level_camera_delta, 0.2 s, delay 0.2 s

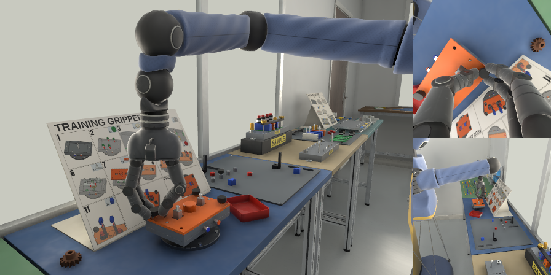R -114 263 576, -3 100 0, -100 -3 -1, 10, tips 0 -17 177, 15 16 178, -15 14 178. Base. Camera 342, 0 19 98, 100 1 0

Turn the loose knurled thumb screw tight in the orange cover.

R499499500500512500490t500514494i500487495m500490496 B500500500
